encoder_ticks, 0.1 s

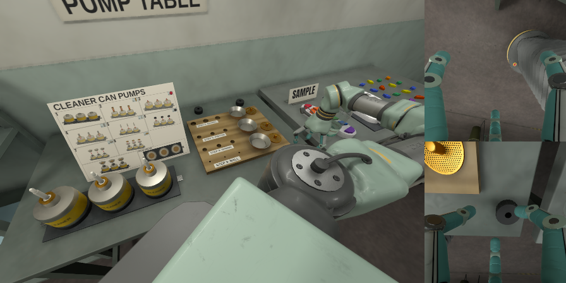R joints 91 129 -104 95 -119 91 -92, 45 -692 45, 0 1 -100, -85 -53 -1, 69, tips 0 -43 146, 37 21 146, -37 21 147. L joints 95 84 -80 134 -123 125 -64, 301 382 189, 0 0 -100, 33 -95 0, 142, tips 0 82 147, 71 -41 147, -71 -41 147. Torso joints 447. Base. Head -50 48. Camera 72 -61 569, 43 -52 -74, -77 -64 0
3085,3513,860,3129,698,3088,997,69,0,-43,146,37,21,146,-37,21,147,3131,3004,1133,3573,652,3466,1325,142,0,82,147,71,-41,147,-71,-41,147,447,0,0,2048,1476,2593

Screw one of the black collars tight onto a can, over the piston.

3091,3509,826,3061,721,3045,879,70,0,-42,146,37,21,146,-37,21,147,3130,3005,1133,3573,652,3466,1325,142,0,82,147,71,-41,147,-71,-41,147,448,0,0,2048,1476,2593
